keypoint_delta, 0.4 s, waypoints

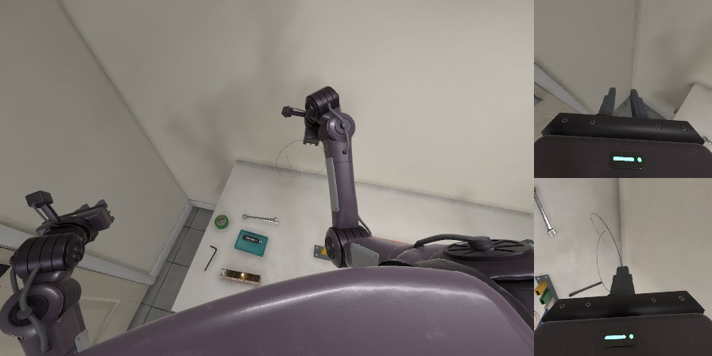R 151 471 514, 6 92 39, 16 -40 90, 0. L -462 461 237, -43 54 72, 89 12 44, 26. Base. Camera 846, 0 81 59, 100 0 0

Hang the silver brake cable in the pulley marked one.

R502499501498503496500499504 L502500500499499501499499501 B430449472
